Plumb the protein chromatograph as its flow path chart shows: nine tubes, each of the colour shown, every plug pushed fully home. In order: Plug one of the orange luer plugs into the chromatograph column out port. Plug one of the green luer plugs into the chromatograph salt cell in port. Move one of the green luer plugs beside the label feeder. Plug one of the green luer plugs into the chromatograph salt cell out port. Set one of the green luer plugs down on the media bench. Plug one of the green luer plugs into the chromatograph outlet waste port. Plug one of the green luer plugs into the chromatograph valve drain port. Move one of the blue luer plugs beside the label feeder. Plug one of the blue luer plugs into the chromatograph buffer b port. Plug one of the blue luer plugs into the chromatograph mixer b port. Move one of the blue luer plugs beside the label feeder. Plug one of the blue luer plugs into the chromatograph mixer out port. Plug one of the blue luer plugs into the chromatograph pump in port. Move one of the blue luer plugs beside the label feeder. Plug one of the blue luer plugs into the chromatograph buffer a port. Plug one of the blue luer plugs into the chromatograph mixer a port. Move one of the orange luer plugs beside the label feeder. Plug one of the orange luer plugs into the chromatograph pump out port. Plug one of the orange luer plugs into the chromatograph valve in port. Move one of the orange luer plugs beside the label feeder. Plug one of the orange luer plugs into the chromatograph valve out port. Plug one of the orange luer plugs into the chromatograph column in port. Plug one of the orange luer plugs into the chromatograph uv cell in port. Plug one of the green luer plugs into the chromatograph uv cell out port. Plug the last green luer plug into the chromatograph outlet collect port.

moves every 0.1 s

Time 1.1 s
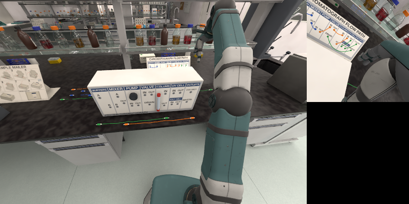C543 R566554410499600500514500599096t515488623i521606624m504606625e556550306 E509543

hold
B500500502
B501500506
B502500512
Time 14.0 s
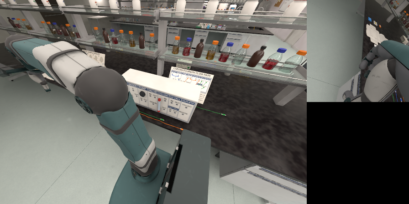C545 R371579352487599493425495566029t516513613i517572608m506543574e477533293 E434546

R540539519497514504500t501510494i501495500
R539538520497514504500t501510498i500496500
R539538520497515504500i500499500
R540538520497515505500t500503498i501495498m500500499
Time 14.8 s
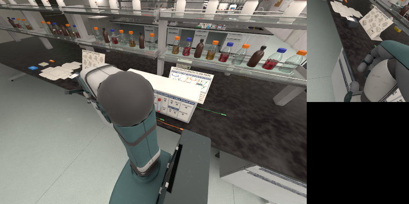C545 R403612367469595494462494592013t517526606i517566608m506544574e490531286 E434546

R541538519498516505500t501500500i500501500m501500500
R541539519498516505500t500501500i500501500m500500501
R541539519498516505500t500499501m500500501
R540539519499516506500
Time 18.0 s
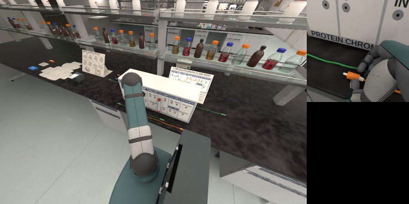C545 R453696412446580526543499590007t518531606i518564607m506543574e476570353 E434546

Ri499501501
hold
R499505500t500502500
Rt499498500i500499500
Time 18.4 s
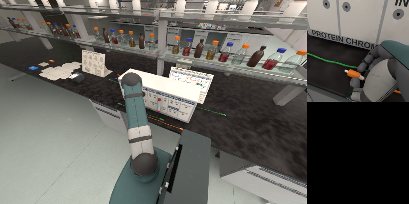C545 R453696412446580526543499590006t518533606i518565607m506543574e475570354 E434546

Rt500501499i501496499m500500499
Rt500504498i501493498m500500497
Rt500507497i501492497
Ri501493498m500500497
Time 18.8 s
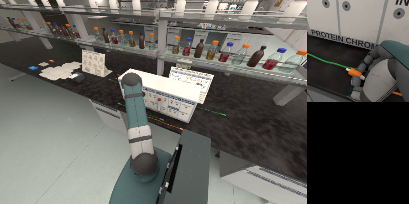C545 R453696412446580526543499590001t519535604i518560605m506543571e475570353 E434546

Rt500505499m500500497
Ri501495499m500500497
Rt500505499i501494499m500500497
Rt500505498i501493498m500500497
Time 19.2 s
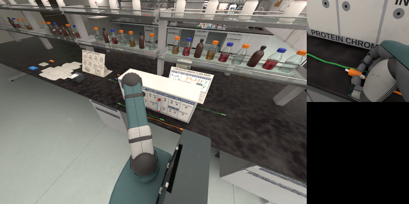C545 R453696412446580526543499590000t519537604i519560606m506544568e475570354 E434546

R500496499t501511495i502488495m500500497
R502487498500501501500t501514492i502485492m500500497
R505473498501504503500t501515492i502485492m500500497
R509461497502506506500t501511495i501488494
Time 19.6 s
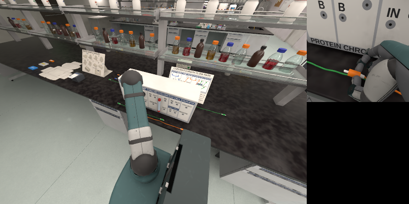C545 R454688411444578529546500589000t518537605i521559607m506544564e477565350 E434546

R511453498503509509500t501507497i499492496m500501498
R512450497504511512500
R512450497504511514500t502509495i499490495m500501499
R512452497504511514500t502511494i501488494
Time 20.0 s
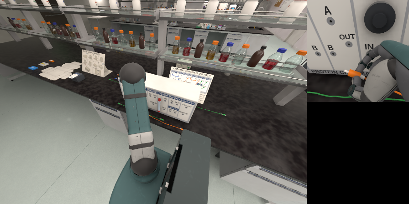C545 R459667410437565542559505581000t517537605i519559607m506545563e482551338 E434546

R513453498504511514500t502513492i502487492
R515453498504511515500t502515491i502485491
R517452497505512515500t502516490i501484490
R519451497505511515500
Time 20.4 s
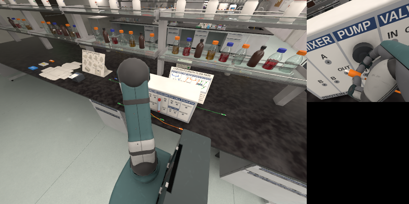C545 R465648410433550555569513572000t517537605i518558607m506545562e486541323 E434546

R520451498504511514500
R522451499504511513500
R524452499504511513500
R526452499504511512500
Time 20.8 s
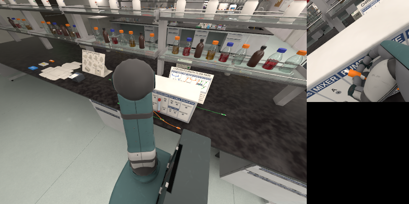C545 R475624410435531570576525560000t517537605i519559607m506545562e490534304 E434546

R527452499504510511500
R527453499504510511500
R526453500504510512500
R523452501505509512500
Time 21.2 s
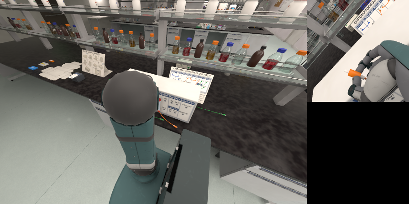C545 R486603410442516580579536550000t517537605i519559607m506545562e492531286 E434546

R511451500504506511500
R494452498503502511500
R475459497503497509500
R460470498502493507500t501515491
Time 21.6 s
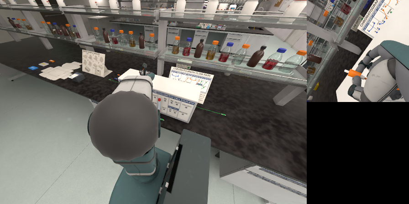C545 R481584409441503581573545552000t517537605i519559607m506545562e492532273 E434546

R452478498500490506500i502485490
R448482497499489505500i503484490
R445482495500488504500
R445483495500488503500
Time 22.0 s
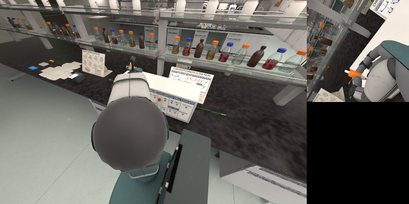C545 R460575407429499571561550561000t516537605i518558607m506545562e494532271 E434546

R445484493499488503500
R445484491499488504500
R446484489499489504500
R448485489499489503500
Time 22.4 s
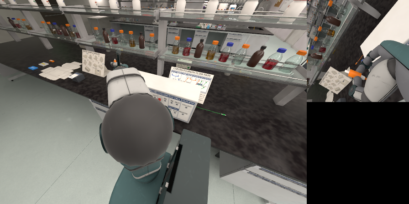C545 R441569404421497561550554568000t516537605i518558607m506545562e496532272 E434546

R456486490499491503500
R465489492499493502500
R478494494499495501500
R490499497
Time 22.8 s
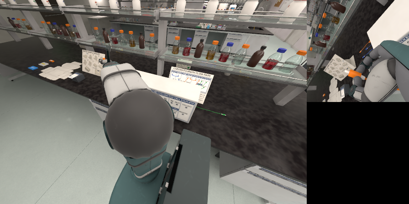C545 R426564400415495552541556572000t516537605i518558607m506545562e497532274 E434546

R496500499t502511494i503488493
Rt501507496i502492495m500501499
Rt500506497i500493496
Ri496495497
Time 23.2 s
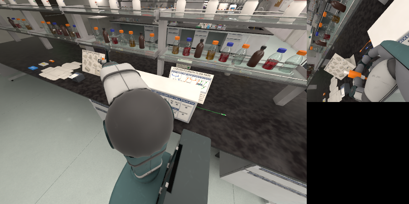C545 R426564400415495552541556572001t515536606i519558607m506546562e497532274 E434546

Rt502506497i499494497m500500501
hold
hold
hold
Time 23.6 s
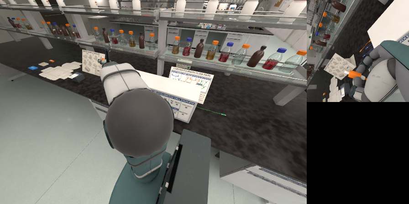C545 R426564400415495552540556572001t515536606i518558607m506546563e497532274 E434546

hold
hold
hold
hold
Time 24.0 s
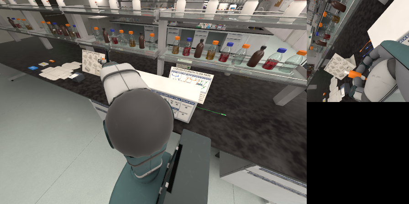C545 R426564400415495552540556572001t515536605i518558607m506546563e497532274 E434546

hold
hold
hold
hold
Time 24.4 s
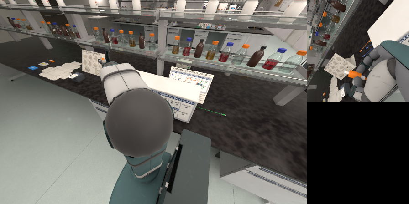C545 R426564400415495552540556572001t515536605i518558607m506546563e497532274 E434546

hold
hold
hold
hold
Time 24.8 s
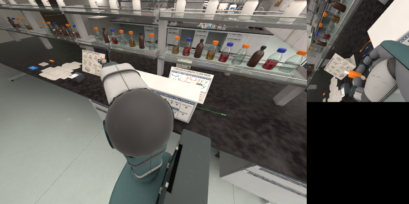C545 R426564400415495552540556572001t515536605i518558607m506546563e497532274 E434546

B499500500
B491500500
B477500500
B462500500
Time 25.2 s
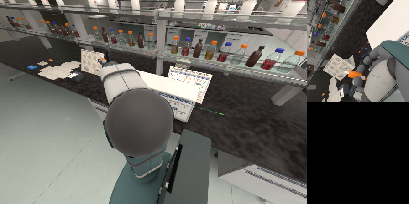C545 R426565400415495552541556572001t515536605i518558607m506546563e498532274 E434546

B451500500
B446500500
B448500500
B456500500
